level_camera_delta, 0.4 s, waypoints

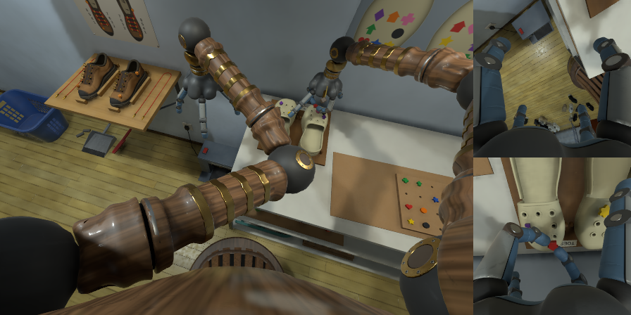R 366 735 675, 0 100 -1, -42 1 91, 18, tips 0 -19 163, 137 0 165, 0 19 163, -137 0 165. L -108 599 534, 0 100 0, 100 0 -4, 195, tips 0 110 179, 110 0 179, 0 -110 179, -110 0 179. Base. Camera 857, 0 88 48, 100 0 0

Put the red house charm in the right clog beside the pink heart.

R496503503501501499497t500501499i504500497m500498499r500500500 L501500499500500500500 B500499500
